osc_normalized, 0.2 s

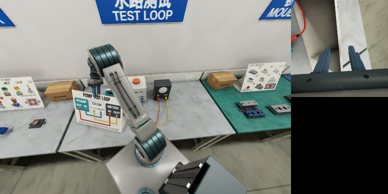R 582 47 260, -29 41 -86, -51 70 50, 36. Base. Head -42 50. Camera -19 99 803, 48 -43 -77, -67 -74 0

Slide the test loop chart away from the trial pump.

[0.049, -0.071, 0.187, 0.000, 0.000, 0.000, 0.35, 0.000, 0.000, 0.000, 0.000, 0.000]
